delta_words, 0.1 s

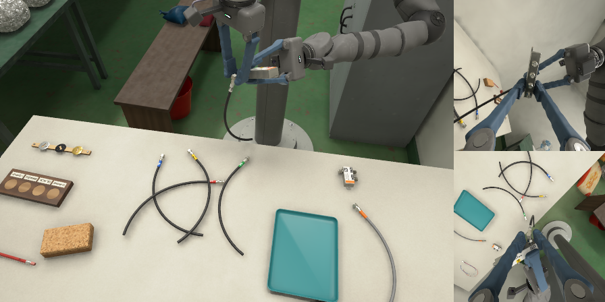R 4 454 574, -4 100 -3, -65 0 76, 18. L 38 467 594, -74 -24 -62, -14 -85 50, 16. Camera 753, -3 78 62, 100 4 0

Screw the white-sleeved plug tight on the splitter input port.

R down 1 away 1 tipaway 0 L down 5 near 2 tipaway 23 cw 8 tipleft 20 close 16
